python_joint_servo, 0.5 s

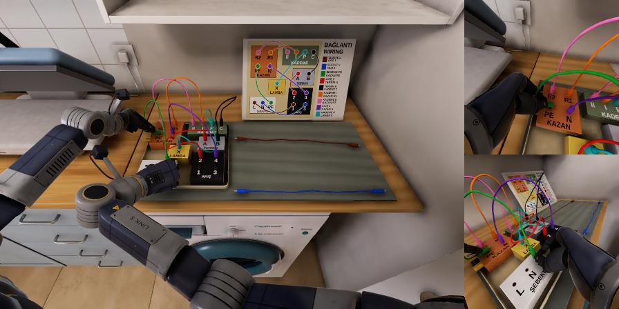R joints -68 56 12 40 -73 -95 139, 503 193 965, 72 11 -69, 31 -94 17, 0, tips 21 43 121, 17 51 124, 7 45 63, -10 43 56, -22 42 51. L joints 57 69 -79 77 61 -45 61, 658 281 979, 28 -55 -79, -88 -47 2, 0, tips 14 -41 125, 17 -51 125, 7 -45 63, -10 -43 56, -22 -42 51. Torso joints 595. Base. Head 0 48. Camera 109 2 1454, 67 0 -74, 0 -100 0
right.servo_j([-1.194, 0.977, 0.203, 0.694, -1.282, -1.660, 2.424])
right.gripper.move(0.000)
right.move_thumb(0.021, 0.043, 0.121)
right.move_index(0.017, 0.051, 0.124)
right.move_middle(0.007, 0.045, 0.063)
right.move_ring(-0.010, 0.043, 0.056)
right.move_little(-0.022, 0.042, 0.051)
left.servo_j([0.994, 1.198, -1.385, 1.341, 1.066, -0.788, 1.063])
left.gripper.move(0.000)
left.move_thumb(0.014, -0.041, 0.125)
left.move_index(0.017, -0.051, 0.125)
left.move_middle(0.007, -0.045, 0.063)
left.move_ring(-0.010, -0.043, 0.056)
left.move_little(-0.022, -0.042, 0.051)
torso.move(0.595)
base.move(0.000, 0.000, 0.000)
head.move(0.000, 0.839)

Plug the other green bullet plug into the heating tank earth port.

right.servo_j([-1.188, 0.989, 0.202, 0.699, -1.279, -1.665, 2.402])
right.move_thumb(0.016, 0.042, 0.122)
right.move_index(0.017, 0.048, 0.123)
right.move_middle(0.007, 0.044, 0.072)
right.move_ring(-0.010, 0.041, 0.064)
right.move_little(-0.021, 0.039, 0.059)
left.servo_j([0.994, 1.199, -1.385, 1.343, 1.065, -0.789, 1.065])
left.move_thumb(0.016, -0.052, 0.121)
left.move_index(0.019, -0.040, 0.121)
left.move_middle(0.007, -0.045, 0.064)
left.move_little(-0.021, -0.042, 0.051)
